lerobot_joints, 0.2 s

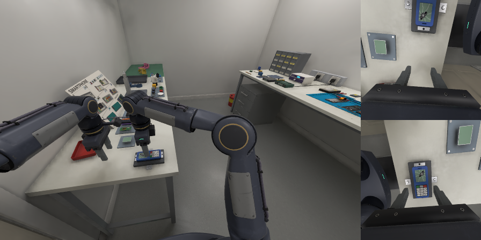R joints -30 42 25 65 -29 93 -35, 442 68 83, 0 0 -100, 100 -2 0, 66. L joints -9 14 0 84 -20 85 -79, 446 238 82, 0 0 -100, -100 2 0, 52. Torso joints 287. Base. Camera 59 -14 497, 80 -14 -59, -17 -98 0
{"right_j1.pos": -29.7, "right_j2.pos": 41.8, "right_j3.pos": 24.6, "right_j4.pos": 65.0, "right_j5.pos": -28.8, "right_j6.pos": 92.7, "right_j7.pos": -35.0, "right_grip.pos": 60, "left_j1.pos": -9.2, "left_j2.pos": 13.8, "left_j3.pos": 0.5, "left_j4.pos": 84.4, "left_j5.pos": -19.8, "left_j6.pos": 85.4, "left_j7.pos": -79.3, "left_grip.pos": 47, "t1.pos": 287.1, "forward.pos": 0.0, "left.pos": 0.0, "turn_left.pos": 0.0}

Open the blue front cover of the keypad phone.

{"right_j1.pos": -29.1, "right_j2.pos": 42.0, "right_j3.pos": 24.4, "right_j4.pos": 66.8, "right_j5.pos": -28.9, "right_j6.pos": 90.7, "right_j7.pos": -34.7, "right_grip.pos": 60, "left_j1.pos": -9.2, "left_j2.pos": 13.8, "left_j3.pos": 0.5, "left_j4.pos": 84.4, "left_j5.pos": -19.8, "left_j6.pos": 85.4, "left_j7.pos": -79.3, "left_grip.pos": 47, "t1.pos": 287.1, "forward.pos": 0.1, "left.pos": 0.1, "turn_left.pos": 0.0}
